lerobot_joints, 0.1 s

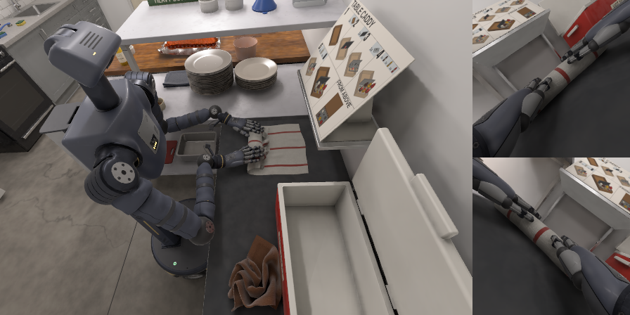R joints 33 15 -88 105 -33 -80 85, 449 67 -17, 50 9 -86, 85 15 51, 33, tips 55 104 74, 27 148 91, 5 155 100, -18 145 97, -39 123 85. L joints -13 17 10 109 66 -47 -51, 479 234 -18, 43 -27 -86, -73 45 -51, 33, tips 56 -104 74, 26 -148 90, 4 -156 99, -18 -145 97, -40 -123 85. Torso joints 760. Base. Camera 407 -580 848, 0 62 -78, 99 -11 -9
{"right_j1.pos": 33.4, "right_j2.pos": 14.9, "right_j3.pos": -88.3, "right_j4.pos": 104.8, "right_j5.pos": -32.9, "right_j6.pos": -79.6, "right_j7.pos": 85.1, "right_grip.pos": 34, "right_thumb_x.pos": 55.3, "right_thumb_y.pos": 103.7, "right_thumb_z.pos": 74.4, "right_index_x.pos": 26.7, "right_index_y.pos": 148.1, "right_index_z.pos": 90.6, "right_middle_x.pos": 4.6, "right_middle_y.pos": 155.1, "right_middle_z.pos": 99.7, "right_ring_x.pos": -17.8, "right_ring_y.pos": 145.3, "right_ring_z.pos": 97.0, "right_little_x.pos": -39.5, "right_little_y.pos": 123.1, "right_little_z.pos": 85.3, "left_j1.pos": -12.5, "left_j2.pos": 16.7, "left_j3.pos": 9.6, "left_j4.pos": 109.2, "left_j5.pos": 65.8, "left_j6.pos": -46.8, "left_j7.pos": -51.4, "left_grip.pos": 34, "left_thumb_x.pos": 56.0, "left_thumb_y.pos": -103.8, "left_thumb_z.pos": 74.4, "left_index_x.pos": 26.2, "left_index_y.pos": -148.3, "left_index_z.pos": 89.8, "left_middle_x.pos": 3.8, "left_middle_y.pos": -155.5, "left_middle_z.pos": 99.2, "left_ring_x.pos": -17.8, "left_ring_y.pos": -144.8, "left_ring_z.pos": 97.3, "left_little_x.pos": -40.1, "left_little_y.pos": -122.8, "left_little_z.pos": 85.4, "t1.pos": 760.3, "forward.pos": 0.0, "left.pos": 0.0, "turn_left.pos": 0.0}

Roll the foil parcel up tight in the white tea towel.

{"right_j1.pos": 34.6, "right_j2.pos": 15.2, "right_j3.pos": -86.7, "right_j4.pos": 102.5, "right_j5.pos": -29.8, "right_j6.pos": -76.9, "right_j7.pos": 84.4, "right_grip.pos": 30, "right_thumb_x.pos": 55.3, "right_thumb_y.pos": 103.6, "right_thumb_z.pos": 74.5, "right_index_x.pos": 27.3, "right_index_y.pos": 141.6, "right_index_z.pos": 98.2, "right_middle_x.pos": 4.5, "right_middle_y.pos": 152.3, "right_middle_z.pos": 102.4, "right_ring_x.pos": -17.9, "right_ring_y.pos": 144.5, "right_ring_z.pos": 97.8, "right_little_x.pos": -39.5, "right_little_y.pos": 123.3, "right_little_z.pos": 85.5, "left_j1.pos": -8.6, "left_j2.pos": 16.8, "left_j3.pos": 7.7, "left_j4.pos": 105.8, "left_j5.pos": 63.0, "left_j6.pos": -47.6, "left_j7.pos": -49.8, "left_grip.pos": 29, "left_thumb_x.pos": 55.5, "left_thumb_y.pos": -103.7, "left_thumb_z.pos": 74.9, "left_index_x.pos": 27.2, "left_index_y.pos": -140.3, "left_index_z.pos": 100.8, "left_middle_x.pos": 4.8, "left_middle_y.pos": -151.5, "left_middle_z.pos": 103.2, "left_ring_x.pos": -17.9, "left_ring_y.pos": -144.8, "left_ring_z.pos": 97.2, "left_little_x.pos": -40.2, "left_little_y.pos": -122.9, "left_little_z.pos": 85.3, "t1.pos": 759.4, "forward.pos": 0.0, "left.pos": 0.0, "turn_left.pos": 0.0}
